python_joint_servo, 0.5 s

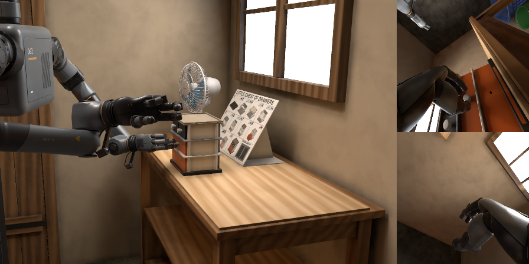R joints -1 73 -33 128 -52 -72 21, 518 -356 1098, 52 -84 12, 83 53 15, 50, tips 17 14 124, 27 80 125, 6 80 125, -13 40 67. L joints -4 71 -46 89 -117 -57 104, 494 352 860, 95 31 0, -30 91 -30, 25, tips 17 -26 124, 25 -67 125, 6 -67 124, -13 -40 66. Torso joints 676. Base. Camera 589 -1274 1262, 1 98 -21, 100 0 1
right.servo_j([-0.021, 1.273, -0.577, 2.240, -0.903, -1.260, 0.369])
right.gripper.move(0.050)
right.move_thumb(0.017, 0.014, 0.124)
right.move_index(0.027, 0.080, 0.125)
right.move_middle(0.006, 0.080, 0.125)
right.move_ring(-0.013, 0.040, 0.067)
left.servo_j([-0.073, 1.247, -0.801, 1.558, -2.049, -0.998, 1.823])
left.gripper.move(0.025)
left.move_thumb(0.017, -0.026, 0.124)
left.move_index(0.025, -0.067, 0.125)
left.move_middle(0.006, -0.067, 0.124)
left.move_ring(-0.013, -0.040, 0.066)
torso.move(0.676)
base.move(0.000, 0.000, 0.000)

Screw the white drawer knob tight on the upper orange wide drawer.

right.servo_j([-0.021, 1.273, -0.577, 2.239, -0.905, -1.260, 0.369])
left.servo_j([-0.027, 0.820, -0.775, 1.226, -1.910, -1.526, 2.649])
left.move_thumb(0.017, -0.025, 0.124)
left.move_index(0.026, -0.067, 0.125)
left.move_ring(-0.013, -0.040, 0.067)
